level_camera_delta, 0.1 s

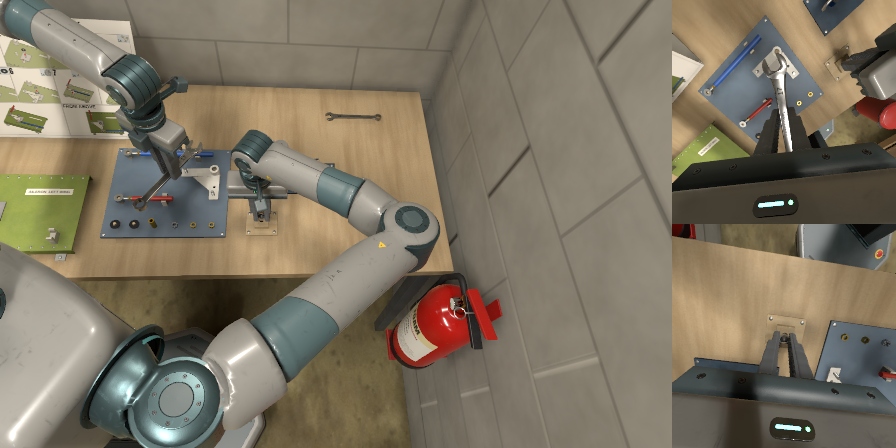R -92 945 504, 0 100 0, -100 0 -5, 16. L -287 811 535, 0 100 0, 87 0 -49, 17. Base. Camera 993, 9 88 46, 99 -10 0

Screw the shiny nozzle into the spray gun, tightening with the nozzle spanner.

R501471504500499500484 L500500500500500500483 B500500500
